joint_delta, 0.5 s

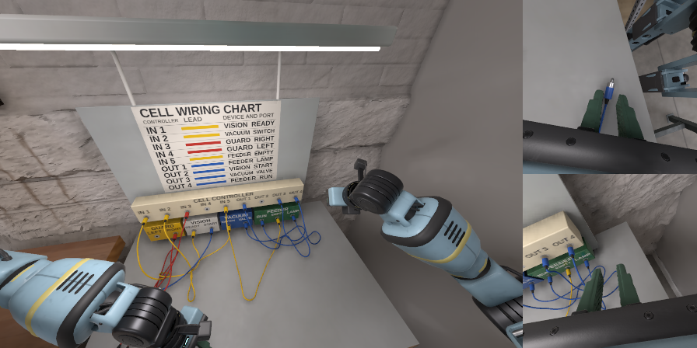R joints 52 41 -40 120 33 -92 49, 513 -238 254, 67 0 -74, -1 -100 -1, 21. L joints 85 50 -125 137 57 -44 -13, 186 130 57, -13 -40 -91, -96 29 1, 21. Torso joints 519. Base. Head 0 34. Camera 97 0 642, 83 0 -56, 0 -100 0

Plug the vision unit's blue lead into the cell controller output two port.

R500500500499500501500500 L491489497488491506498500 B500500500
